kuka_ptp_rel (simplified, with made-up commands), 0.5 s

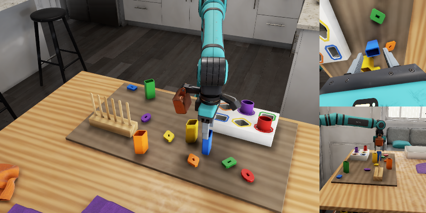R joints -31 2 96 0 83 105, 590 312 984, 0 0 -100, 96 27 0, 58. Camera 1287 687 1652, -62 -52 -59, -62 78 -4

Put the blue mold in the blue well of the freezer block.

PTP_REL {A1 -0.01, A2 0.23, A3 2.33, A4 -0.02, A5 -2.48, A6 -0.98}
